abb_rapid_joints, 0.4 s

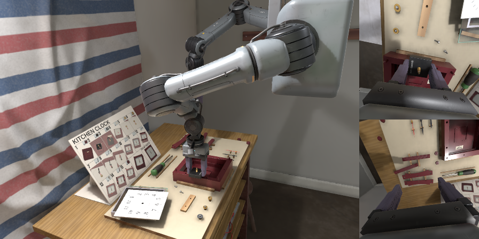R joints 110 36 -128 104 -61 10 155, 483 -229 258, 0 0 -100, 0 100 0, 94. L joints 73 23 -110 103 -67 -21 79, 359 93 89, 0 0 -100, 100 1 0, 51. Torso joints 730. Base. Camera -9 960 697, 41 -83 -37, -90 -42 -6
T_ROB_R: MoveAbsJ [110.1,35.8,-128.4,103.9,-61.0,9.7,155.2], vmax, fine, tool0;
T_ROB_R: g_MoveTo 94.0;
T_ROB_L: MoveAbsJ [72.7,23.4,-110.3,102.8,-66.8,-21.2,78.6], vmax, fine, tool0;
T_ROB_L: g_MoveTo 51.4;
Set_torso [730.3];
Set_base [0.0,0.0,0.0];

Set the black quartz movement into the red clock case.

T_ROB_R: MoveAbsJ [110.3,35.9,-128.3,104.0,-61.0,9.8,155.2], vmax, fine, tool0;
T_ROB_L: MoveAbsJ [69.5,9.5,-109.6,89.8,-66.6,-19.9,79.3], vmax, fine, tool0;
T_ROB_L: g_MoveTo 41.4;
Set_torso [728.8];
